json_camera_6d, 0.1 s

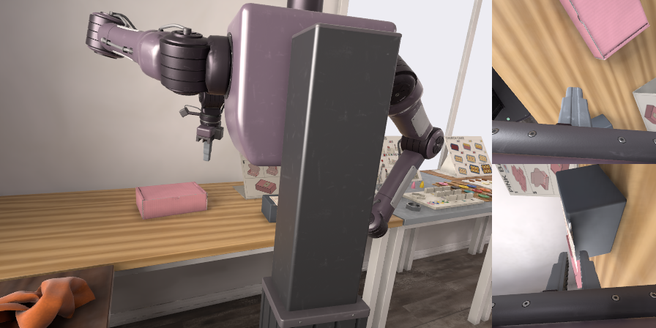R 170 157 1031, -71 -7 70, -2 100 7, 15. L -133 -24 968, -14 89 44, 22 -41 89, 0. Base. Camera 1261, 6 -97 -23
{"right": {"position": [0.170, 0.157, 1.031], "rotation": [0.700, -0.037, 0.713, -0.023, 0.997, 0.073], "gripper": 0.015}, "left": {"position": [-0.133, -0.024, 0.968], "rotation": [-0.966, -0.220, 0.139, 0.221, -0.410, 0.885], "gripper": 0.000}, "base": [0.000, 0.000, 0.000]}

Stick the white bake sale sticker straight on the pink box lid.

{"right": {"position": [0.162, 0.156, 1.039], "rotation": [0.701, -0.042, 0.712, -0.014, 0.997, 0.072], "gripper": 0.000}, "left": {"position": [-0.133, -0.024, 0.968], "rotation": [-0.965, -0.221, 0.139, 0.221, -0.410, 0.885], "gripper": 0.000}, "base": [0.000, 0.000, 0.000]}
